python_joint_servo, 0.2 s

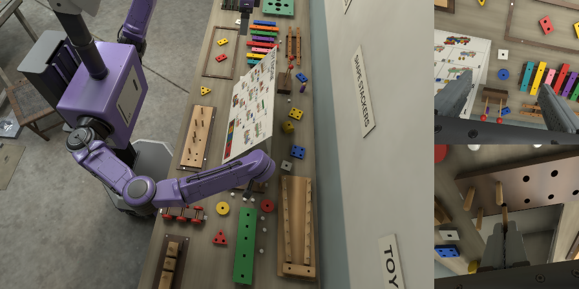R joints 100 37 87 63 -32 -104 -31, 627 -198 85, 0 37 -93, -100 0 0, 7. L joints 159 14 6 64 24 -117 39, 531 320 303, 0 0 -100, 0 100 0, 94. Torso joints 585. Base. Camera 551 -605 950, -6 49 -87, 99 14 1
right.servo_j([1.740, 0.646, 1.518, 1.105, -0.560, -1.815, -0.537])
right.gripper.move(0.007)
left.servo_j([2.773, 0.236, 0.109, 1.125, 0.423, -2.040, 0.678])
left.gripper.move(0.094)
torso.move(0.585)
base.move(0.000, 0.000, 0.000)

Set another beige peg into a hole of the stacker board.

right.servo_j([1.803, 0.689, 1.565, 1.155, -0.438, -2.001, -0.518])
right.gripper.move(0.000)
left.servo_j([2.773, 0.235, 0.110, 1.126, 0.423, -2.039, 0.679])
